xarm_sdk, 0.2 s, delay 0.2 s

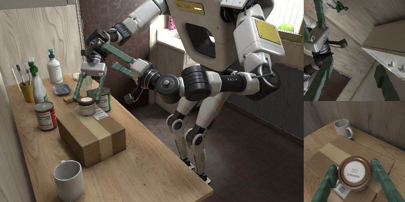R 774 149 162, 53 64 -56, 77 -64 0, 70. L 691 230 339, 32 -93 20, 43 33 84, 90. Camera 1014 968 606, -49 -73 -48, -83 55 1
right.set_servo_cartesian([774.4, 148.7, 161.6, 179.8, -55.8, 50.5])
right.set_gripper_position(483)
left.set_servo_cartesian([690.9, 230.3, 339.0, 76.7, 30.4, 12.4])
left.set_gripper_position(615)

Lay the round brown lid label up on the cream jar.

right.set_servo_cartesian([779.0, 154.9, 160.4, 179.7, -55.9, 50.5])
right.set_gripper_position(452)
left.set_servo_cartesian([690.8, 230.2, 338.9, 76.7, 30.4, 12.4])
